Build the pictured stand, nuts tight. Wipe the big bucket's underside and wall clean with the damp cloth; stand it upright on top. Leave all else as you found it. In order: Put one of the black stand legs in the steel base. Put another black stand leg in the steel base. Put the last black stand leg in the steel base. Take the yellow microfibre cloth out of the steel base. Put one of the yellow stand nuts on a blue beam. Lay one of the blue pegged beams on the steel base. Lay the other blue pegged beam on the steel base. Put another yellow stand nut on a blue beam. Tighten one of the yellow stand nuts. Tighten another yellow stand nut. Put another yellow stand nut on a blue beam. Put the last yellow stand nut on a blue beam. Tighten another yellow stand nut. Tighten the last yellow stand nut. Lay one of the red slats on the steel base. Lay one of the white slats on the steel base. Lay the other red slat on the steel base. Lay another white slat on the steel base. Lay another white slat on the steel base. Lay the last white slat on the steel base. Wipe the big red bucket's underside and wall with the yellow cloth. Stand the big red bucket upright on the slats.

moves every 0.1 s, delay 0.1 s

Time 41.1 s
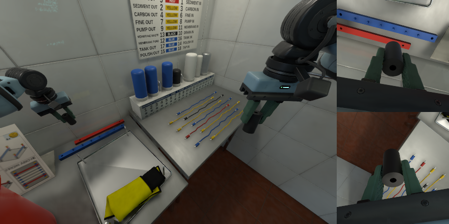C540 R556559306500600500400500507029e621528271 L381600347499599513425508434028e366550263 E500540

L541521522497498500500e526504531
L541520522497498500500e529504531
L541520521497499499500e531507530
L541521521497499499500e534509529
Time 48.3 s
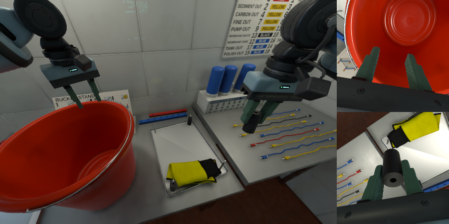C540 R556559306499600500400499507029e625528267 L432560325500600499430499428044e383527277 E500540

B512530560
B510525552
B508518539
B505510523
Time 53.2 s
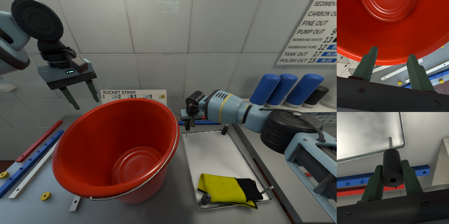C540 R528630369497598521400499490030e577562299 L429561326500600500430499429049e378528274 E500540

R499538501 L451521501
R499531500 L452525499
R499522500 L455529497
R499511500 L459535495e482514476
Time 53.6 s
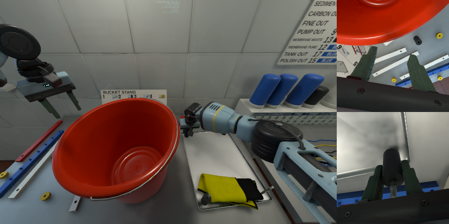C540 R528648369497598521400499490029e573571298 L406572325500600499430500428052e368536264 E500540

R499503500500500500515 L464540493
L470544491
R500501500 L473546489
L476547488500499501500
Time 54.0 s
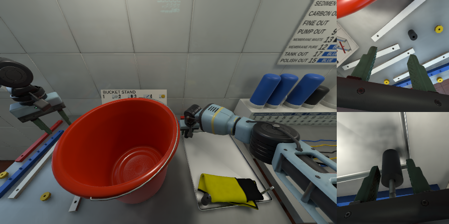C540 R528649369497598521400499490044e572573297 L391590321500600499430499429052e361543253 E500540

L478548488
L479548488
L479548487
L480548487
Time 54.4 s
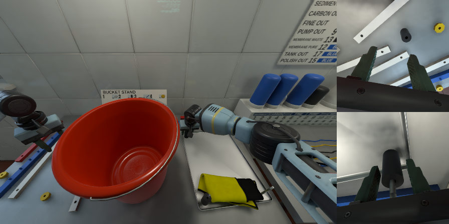C540 R528649369497598521400499490044e573573297 L381612316499600499431499428052e357550245 E500540

R500498500 L481547487e496506487
R500489500 L484541489e498504493
R501479500 L486531492501499500500
R501477501 L492517495
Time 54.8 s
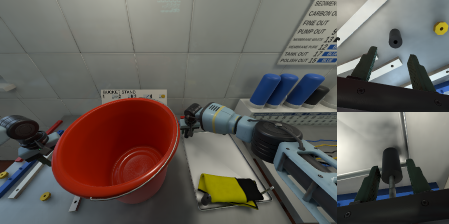C540 R528647369497598521401499490044e573572297 L374629311500600499431499428052e355553240 E500540

R500482500 L498505498
R500489500
hold
R500500500
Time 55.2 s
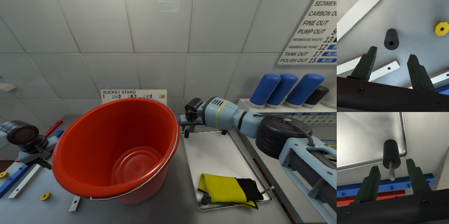C540 R529639369497598521400499490044e576567298 L372634310500600500431499428052e355554239 E500540

hold
R501499497500500500540 L500502501
R509497484499501500500e519492498 L502513500
R519495470497502500500 L504525499
R524493460496502500500 L504529499
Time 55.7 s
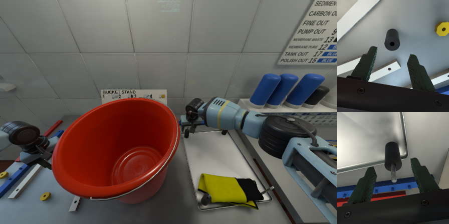C540 R530639366497598521400499491066e580566297 L372636310500600500431500427052e355555240 E500540

R526493455496502500500 L503527500
R527492454496502500500 L501524500
R526493454496502500500 L500521500
R526493453495502500500 L500513500
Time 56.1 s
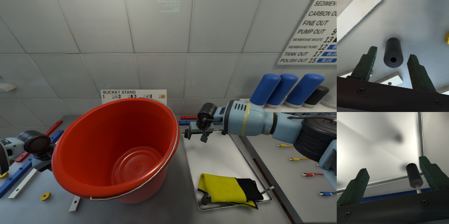C540 R541636347498599516400499494084e599562291 L374648309500600499431499427052e356558244 E500540

R526492454495502500500 L500504500500500500469
R527492453496502499500
R527492454496502499500
R527492453495503500500
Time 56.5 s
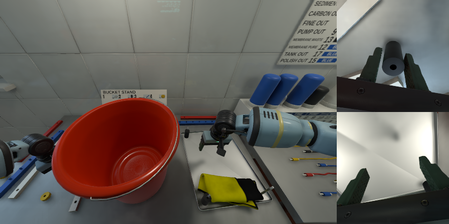C540 R552632327499599511400499497084e616559281 L374651309500600499431499427029e357559245 E500540

R526493453495503500500
R526493454496502500500e528492466
R525493456496502500500 L500500500500500500490
R522493461496502500500
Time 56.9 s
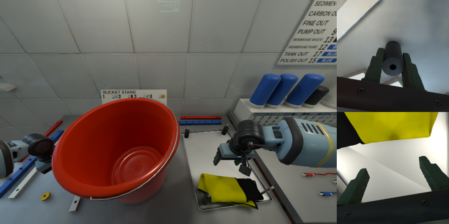C540 R562629309499600505400499500084e629556266 L373651309500600499431499427028e357559245 E500540

R517495470496501499500 L500497500
R509497483 L500487500
R503499495 L500478500
L500484500
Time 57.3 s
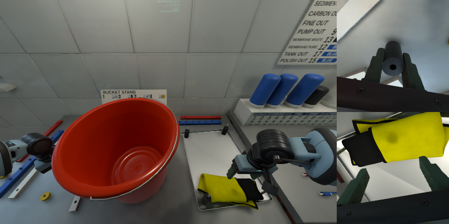C540 R571627294500600501400500502084e636555255 L374649309500600500431499427028e357558244 E500540

hold
hold
L500500500
R500503500 L500496500
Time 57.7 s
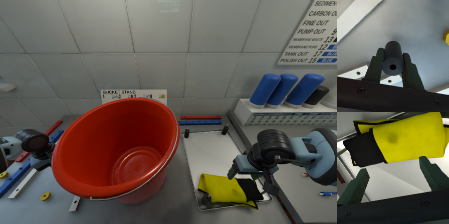C540 R571627294500600500400500502084e636555255 L374645309500600499431499427028e356557243 E500540

R500516500 L500481500
R500530500 L500464500
R501537500 L500453500
R501537500 L500449500
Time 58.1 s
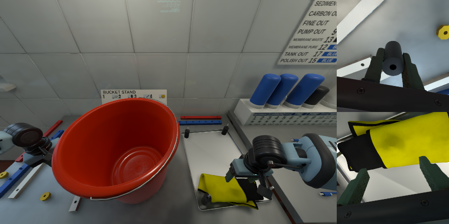C540 R571636294500600500400500502084e635558256 L374634309500600500431500427028e355555240 E500540

R500532500e496509506 L500447500
R500524500501501500500 L500447500
R499520501 L500447501499501500500
R500518500 L500448500e500490502
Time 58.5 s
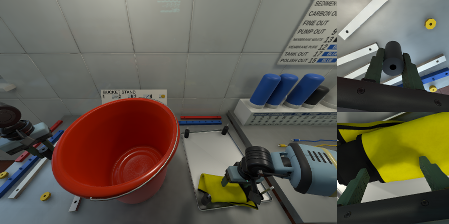C540 R572649294500600501400500503084e633563259 L374610310500600500431500428028e354551236 E500540

R500511500 L500447500e501489504
R500504500500500501490 L500448500e501488506
R500502499500500500490 L501448501
R501502499500500499490 L504448502
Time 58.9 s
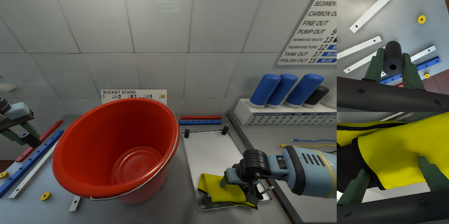C540 R571652294499600501400499503075e632565259 L373587310500600499431499428028e354547237 E500540

R501502500499500499490 L511449504
R502502500499500499490 L520454507
R502501500500500499490 L531463512
R501502499500500499490 L540474515e514482527
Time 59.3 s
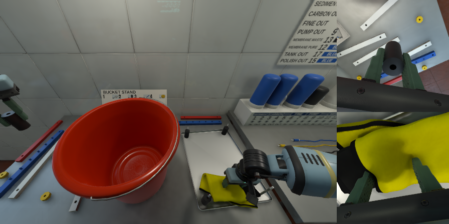C540 R571652294499600501400499503063e632565260 L378568312500600499431499428028e357541244 E500540

R501502499500500499490 L546485517
R501502499500500499490 L549493518
R501502499499500499490 L550499518500501499500
R501501499499500500490 L551500519e521489528
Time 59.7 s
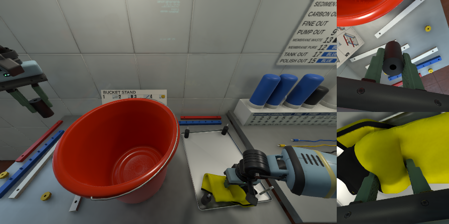C540 R571653295499600501400499503044e632565260 L397560319499600499431499428028e364535257 E500540

R501502500500500500490 L551500519e524481526
R502499500500500499490 L551499518e527483527
R502485499500500499490 L550499518e529489528
R501468499500500499490 L550502518e531493528
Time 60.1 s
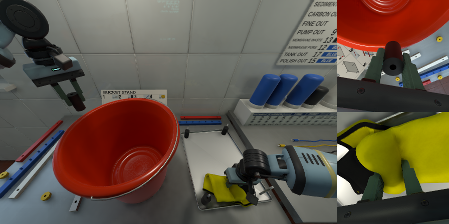C540 R571652295499600501400499503029e632565260 L420560327500600499430499428028e375528270 E500540

R500456501500500500490 L549500517e534492527
R500451500499500500490 L550500517e538492527
R501450500499500500490 L550500518e540495525
R500449500500500500490 L550500518e542495523
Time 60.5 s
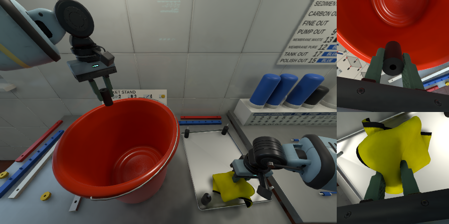C540 R572632294499600501400499503024e635558256 L445560336500600499430499428028e390525282 E500540

R501452499500500499490 L549502517e542497519
R500449501 L550498518e547494517
R500452499 L549502518
R500452500 L550500518
